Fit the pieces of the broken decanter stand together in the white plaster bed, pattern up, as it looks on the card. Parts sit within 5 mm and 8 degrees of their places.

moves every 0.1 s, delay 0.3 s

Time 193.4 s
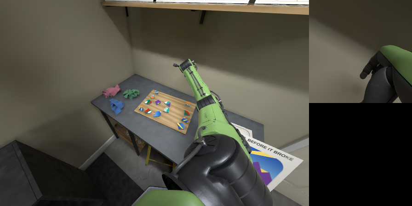C546 R566612435512592538558463572036t515511624i515582625m506544575r490540566e562591323 E460545

R514561460487513505500
R514558457488511504500
R513551457489510502500
R512543458491508502500
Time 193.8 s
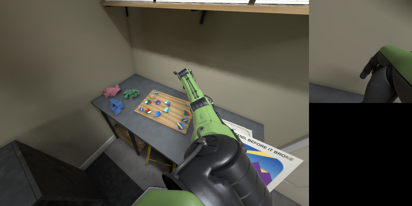C546 R569640425505598517578485561036t515511624i515582625m506544575r490540566e556595323 E460545

R510530463493506501500
R508520468495504500500
R505508476
R503500482
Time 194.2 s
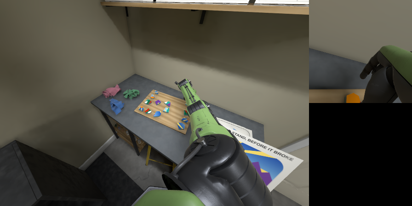C546 R573661414503600502586496551036t515511624i515582625m506544575r490540566e552600322 E460545

hold
R501494486500500501500
hold
hold
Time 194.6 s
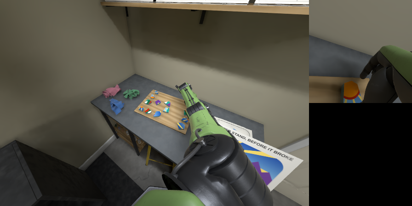C546 R575667410504600498587497549036t515511624i515582625m506544575r490540566e552601321 E460545

R501500485501500501500
R501505485501500502500
R500507485
R500504485501499502500
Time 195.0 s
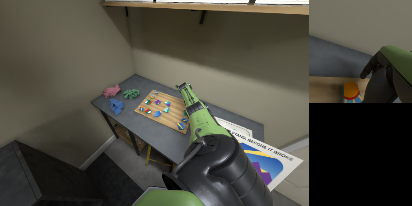C546 R575666410503600498587498549036t515511624i515582625m506544575r490540566e552601321 E460545

R500501486
R500498486
hold
R500495485501500500500
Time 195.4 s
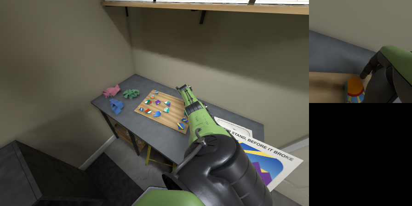C546 R575671410501600498587500549036t515511624i515582625m506544575r490540566e550601322 E460545

hold
hold
Rt500504500i500496500
Rt500512500i500488500
